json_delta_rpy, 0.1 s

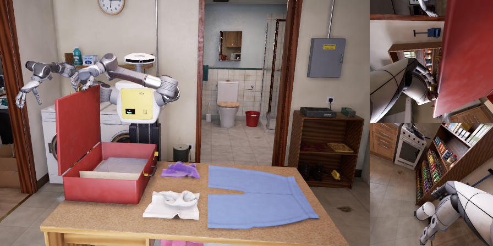R 378 -600 353, 0 0 -100, 87 -50 0, 104, tips 9 -10 133, 25 112 135, 7 113 135, -11 113 131. L 611 -172 499, 82 -2 -58, 0 100 -4, 17, tips 16 -34 134, 25 -67 135, 6 -67 135, -11 -67 131. Base. Camera 2043 487 729, -96 -8 -27, -9 100 1

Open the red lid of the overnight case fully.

{"left": {"position": {"x": 0.1, "y": -2.7, "z": 0.1}, "rotation": {"roll": 0.2, "pitch": -0.1, "yaw": 0.0}, "grip": 0.13}}
